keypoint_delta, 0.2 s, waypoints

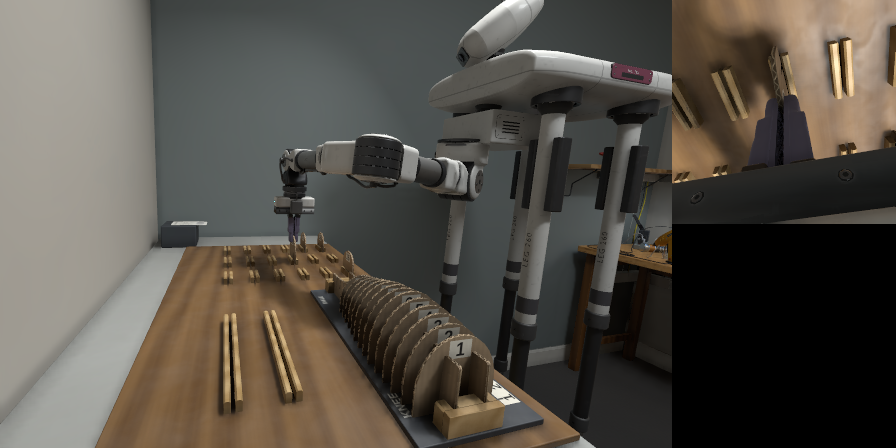R -117 202 984, 0 100 1, 95 0 31, 3. Base. Camera 286, 1 16 99, 100 -5 0

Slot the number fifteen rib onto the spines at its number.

R506461488505500501496500499 B500500500
